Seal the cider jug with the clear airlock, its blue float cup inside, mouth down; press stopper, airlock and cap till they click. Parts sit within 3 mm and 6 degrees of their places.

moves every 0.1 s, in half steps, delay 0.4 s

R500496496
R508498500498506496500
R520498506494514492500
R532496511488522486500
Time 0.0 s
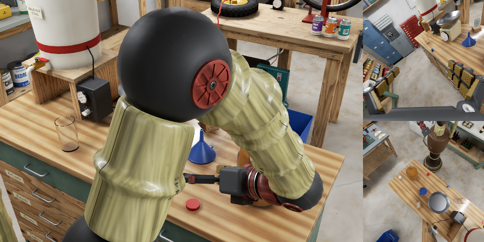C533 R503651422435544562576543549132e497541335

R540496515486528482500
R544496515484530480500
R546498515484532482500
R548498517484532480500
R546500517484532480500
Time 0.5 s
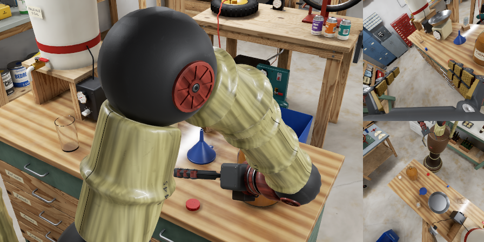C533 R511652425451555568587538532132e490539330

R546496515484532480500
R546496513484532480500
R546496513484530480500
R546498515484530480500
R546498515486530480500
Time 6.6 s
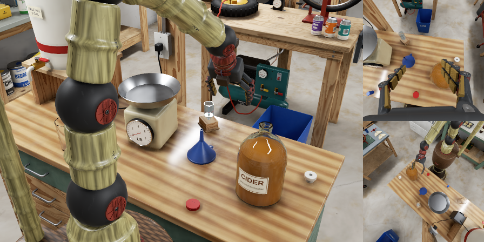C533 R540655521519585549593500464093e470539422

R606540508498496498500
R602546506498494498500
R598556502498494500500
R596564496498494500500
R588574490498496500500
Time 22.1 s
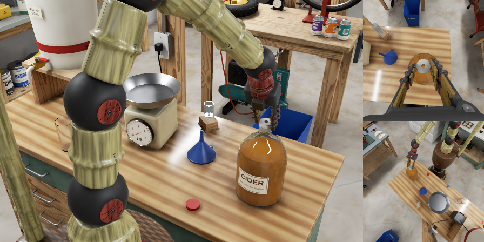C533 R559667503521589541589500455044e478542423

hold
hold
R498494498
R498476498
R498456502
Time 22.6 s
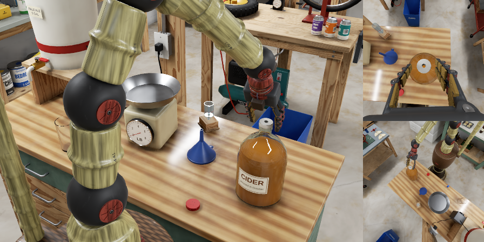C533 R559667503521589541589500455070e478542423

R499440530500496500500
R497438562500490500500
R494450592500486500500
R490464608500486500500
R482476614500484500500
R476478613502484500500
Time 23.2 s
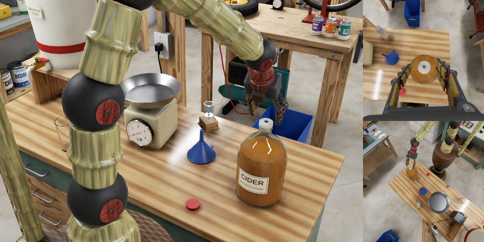C533 R559658507520589542590500457070e476541423

R468486611504484500500
R464494609504484500500
R460506607502484500500
R458514607502484500500
R454524603502484500500
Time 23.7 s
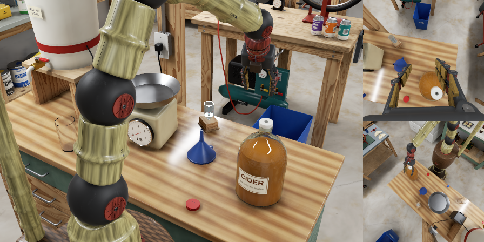C533 R556651536515589543595499469070e481545436

R450532599504486500500
R450542593504486500500
R450550587504486500500
R450560583502488500500
R452568579502490502500
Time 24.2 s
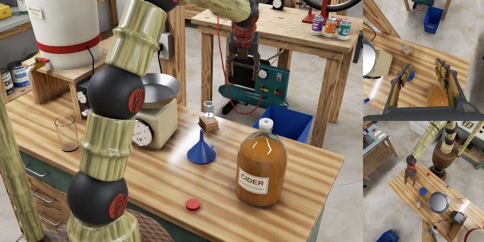C533 R545655564508589545598499483070e484554453

R455574573502490502500
R457580567504490500500
R459584561504490500500
R463588557502492500500
R469590551502494500500
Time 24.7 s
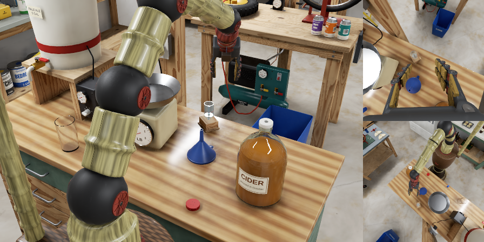C533 R532671587503589546600500493070e486567471

R475588545502494500500
R481570530
R488546518
R496520504
hold
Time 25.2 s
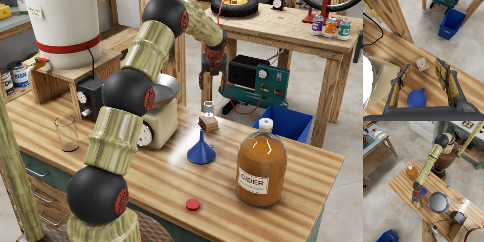C533 R522696605500589546600500502070e486584486

hold
hold
hold
hold
R502496498
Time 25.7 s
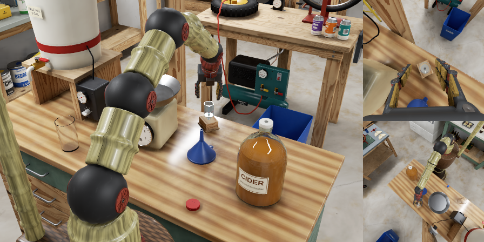C533 R520703608499588547600500502070e486588489

R504496496
hold
hold
R502496496
hold
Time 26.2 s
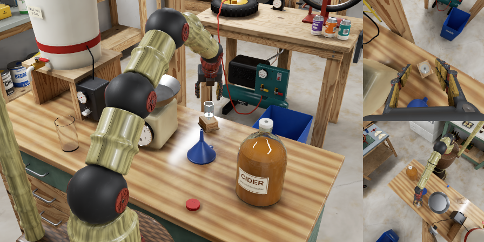C533 R521703608499588547600500502070e486589490

R502504496
R502522498
R502542500500500500488
R502554500
R500558498502500500500
R500556496
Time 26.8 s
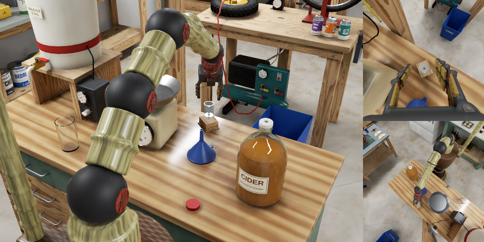C533 R521705608499588547600500502070e487590490

R500550496
R500542496
R500532496
R502516496
hold
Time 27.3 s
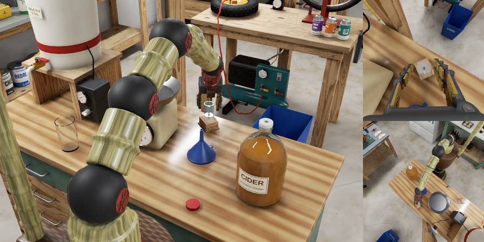C533 R521720608499588547600500502058e488599494

hold
hold
hold
hold
R498494496
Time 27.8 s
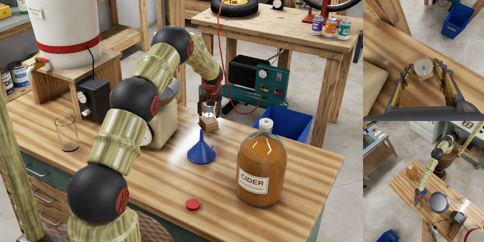C533 R521725608499588547600500502058e489602495

hold
hold
hold
hold
R500496496500500500474
hold
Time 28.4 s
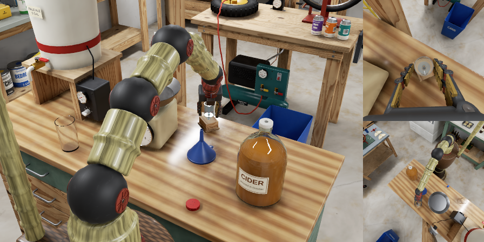C533 R521725608499588547600500502058e489601495

hold
R500492496
R500476496
R500458496
R498438494
R496430484
R493420462
R491418436
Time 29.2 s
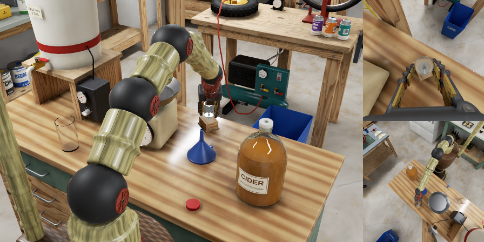C533 R521721608499588547600500502042e488599494

R492416420500502500500
R494418414
R498424412498502502500
R502428410498504502500
R508432408
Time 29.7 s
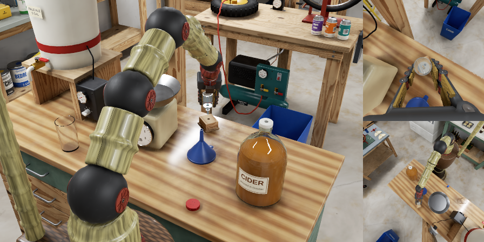C533 R519702597500588548600499501041e485580483

R512434406498504500500
R514436404498506500500
R518438402498508500500
R522442400498508502500
R526446399498510502500
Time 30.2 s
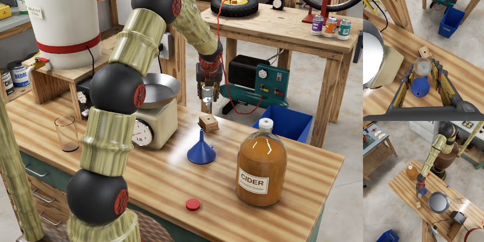C533 R519685577501588548600499499041e481561464

R530450399498510500500
R534454397498512500500
R536456397498512500500
R538458397498514500500
R540460397498514500500
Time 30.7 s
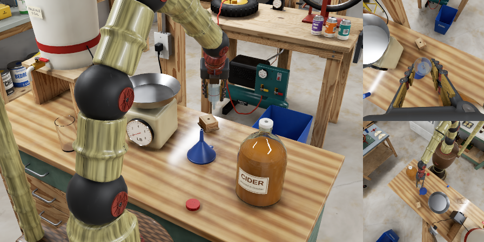C533 R524671552504588548600500491041e476548443

R542462397498516500500
R544466397498518500500
R546468397498518500500
R548470397498520500500
R550472397498520500500
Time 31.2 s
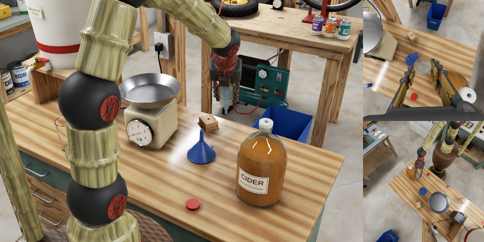C533 R533660526510588547598500480041e470541424

R548474403498520500500
R544478411498518500500
R537482431498516498500
R525490449498512498500
R511494474
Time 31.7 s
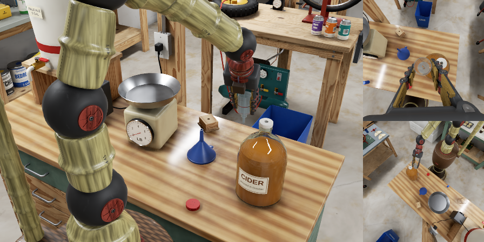C533 R545653500517588544593501464041e463538411

hold
hold
hold
hold
R500496496
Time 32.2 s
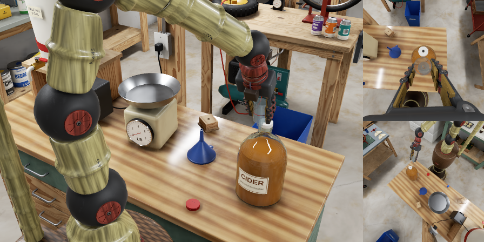C533 R551650487522588542589500455041e460537408

hold
hold
hold
hold
R498498498
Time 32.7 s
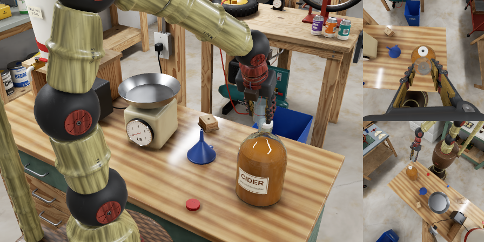C533 R551650487522588542589500455041e460537408

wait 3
R504496512
R513494528500500502500
R521492544
R525492552500500502500
R527490553502500502500
R525492550502498502500
R517502534
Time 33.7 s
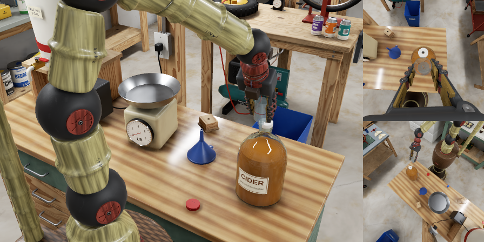C533 R553650491521589541589500455041e464538411

R508512518
R502516506
R498516500
R498516498
R500516498
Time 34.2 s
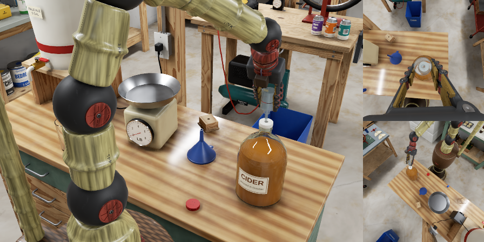C533 R560651503519589542589502455041e472540418

R500518498
R498518498
R498516498
R498512498
R498506498
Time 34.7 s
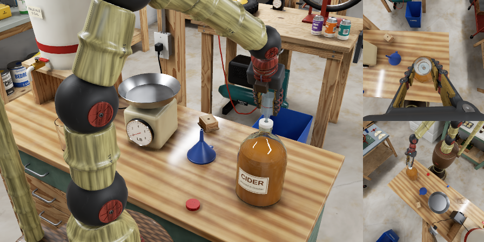C533 R560656504519589542590502455041e474541420

hold
hold
R500512498498500502500
R500518500
R500522502
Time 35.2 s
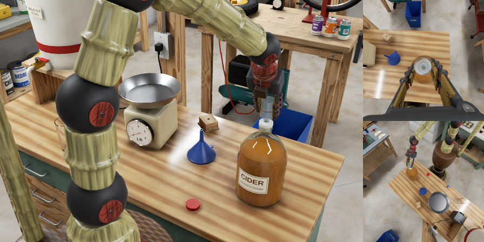C533 R560658504520588542589502455041e475541420

R500528504
R502532506496500502500
R502536506
R502536506
hold
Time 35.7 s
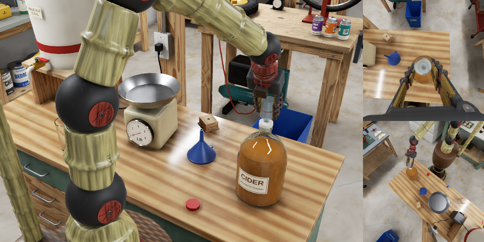C533 R560658504519589542589502455041e476541421

hold
R502530506
R502526504498500502500
R502520502
R500516502
R500510500
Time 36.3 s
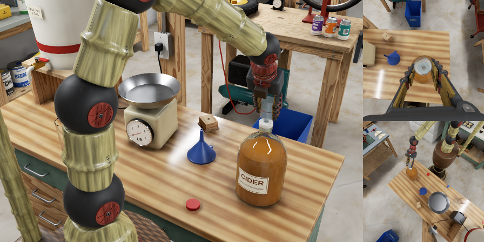C533 R560658504520589542589502455041e477542422

R500506500500500502527
R500504500
hold
hold
hold
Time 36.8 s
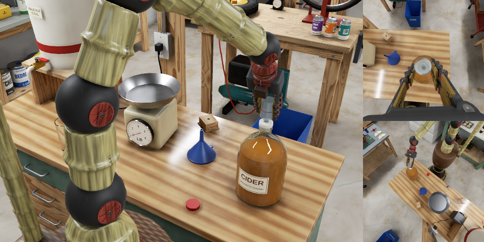C533 R560658504519589542589502455041e476541421

hold
hold
hold
R496492496
R498478498
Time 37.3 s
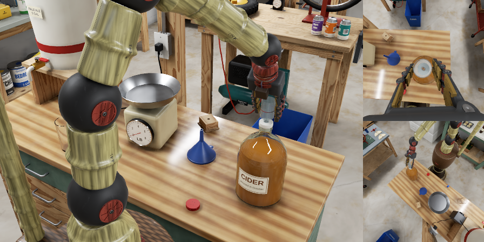C533 R560659505519589542589502455061e476541421

R500454500
R500422498500500498500
R494400496
R470396501496496500500
R444410505492492504486
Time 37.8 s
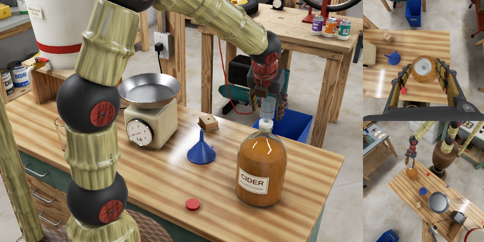C533 R560655504519589542589502455068e474540420

R418428514488486506500
R398448516484482506500
R386466518484480506500
R382476518484478506500
R382488516484476506500
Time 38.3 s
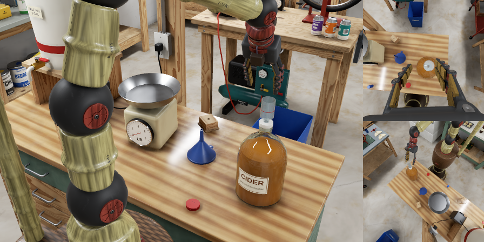C533 R548631506515592537592501461067e463537413

R382498516484476506500
R382514516484474506500
R384524516486474504500
R386536516486474504500
R390542514488474502500
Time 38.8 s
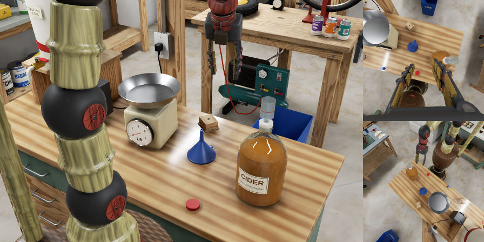C533 R521627510506596527597500477054e456536409

R394552514490474502500
R398558512490476502500
R402566512492476502500
R406572512492476502500
R408576512492478502500
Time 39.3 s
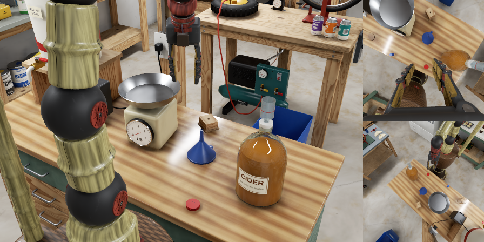C533 R490638516501599515600499501054e454536411

R412580512494478500500e497508558
R414582512496480500500e493508562
R418586508496480502500
R422588508496480502500
R424590508496482500500
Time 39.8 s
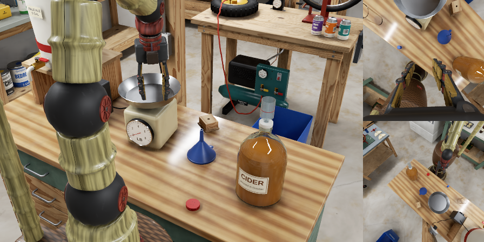C533 R467656520499600508598499521054e454538421

R426592509496482500500
R426594507498482500500
R430596507498484500500
R432596505498484500500
R434598507498486500500
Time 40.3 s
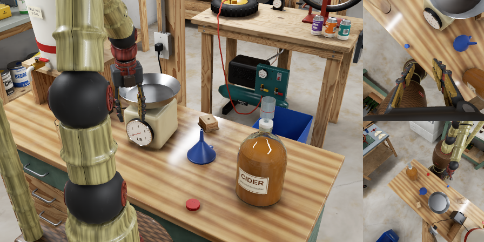C533 R449677523499600503594500535054e450542438

R434598505500486500500
R438594505500486502500
R446588503500488502500
R460570503500492502500
R472548501500494500500
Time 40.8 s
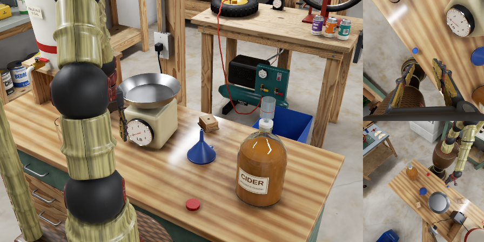C533 R430704527501600500588499548054e442553457

R486522500
hold
R500498494
hold
hold
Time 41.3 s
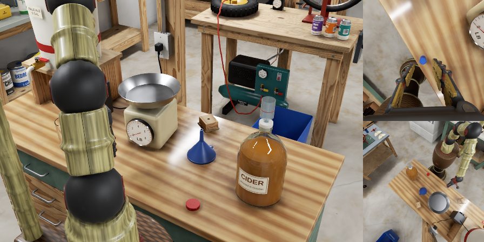C533 R422718528501600499585500553054e435563468

hold
R500512498500498500490e498518508
R502528496
R502546492
R502548496
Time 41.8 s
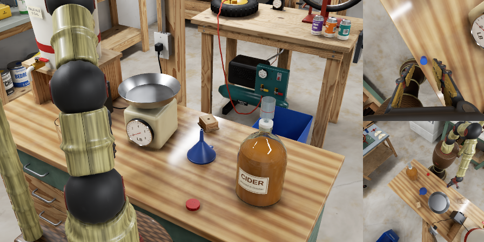C533 R422718528500600500585500553054e435563468

R502546494
R502530496502500502500
R502514496
hold
hold
